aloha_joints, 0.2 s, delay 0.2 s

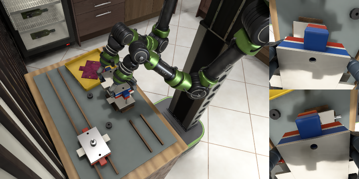R joints -14 5 128 -9 -95 -161, 483 -125 1015, -3 9 -100, -99 11 4, 90, tips 0 -53 146, 12 53 147, -12 55 146. L joints -34 13 117 -18 -95 -149, 483 -26 1014, -3 -9 -100, 100 4 -4, 90, tips 0 52 146, 12 -54 147, -12 -55 147. Torso joints 667. Base. Camera 784 466 1783, -37 -48 -80, -84 54 6
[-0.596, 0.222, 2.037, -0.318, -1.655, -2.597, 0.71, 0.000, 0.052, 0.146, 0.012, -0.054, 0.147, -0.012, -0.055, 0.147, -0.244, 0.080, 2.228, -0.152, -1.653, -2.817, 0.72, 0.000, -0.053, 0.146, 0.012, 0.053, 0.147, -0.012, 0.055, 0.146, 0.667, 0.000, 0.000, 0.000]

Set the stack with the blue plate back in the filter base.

[-0.617, 0.183, 2.088, -0.330, -1.680, -2.584, 0.59, 0.000, 0.032, 0.145, 0.012, -0.037, 0.147, -0.012, -0.037, 0.147, -0.267, 0.039, 2.277, -0.165, -1.671, -2.801, 0.60, 0.000, -0.032, 0.145, 0.012, 0.037, 0.147, -0.012, 0.035, 0.147, 0.667, 0.000, 0.000, 0.000]
